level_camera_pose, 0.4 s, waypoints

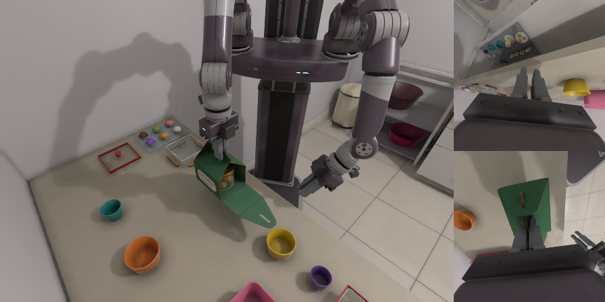R -35 462 527, 0 100 -1, 76 1 65, 8. L 218 616 513, -58 81 0, -1 0 -100, 14. Base. Camera 666, -3 65 76, 100 4 0
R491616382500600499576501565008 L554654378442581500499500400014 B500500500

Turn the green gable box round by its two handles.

R495616381500600499513501599004
